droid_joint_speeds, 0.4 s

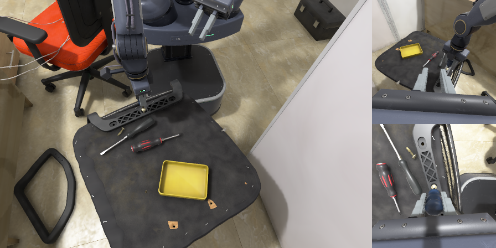R joints -12 38 -28 105 -5 36 77, 449 -273 638, 0 0 -100, -99 -12 0, 30. L joints -23 19 19 129 49 -13 113, 399 -77 837, 56 -59 -57, -73 -69 0, 26. Torso joints 297. Camera 943 -277 1275, -48 17 -86, 25 97 6

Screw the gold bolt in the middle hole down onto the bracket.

[0.39, -0.08, 0.52, -0.01, -0.52, 0.06, -1.67, 1.00, 0.00, 0.00, 0.00, 0.00, 0.00, 0.00, 0.00, 0.76, 0.000]
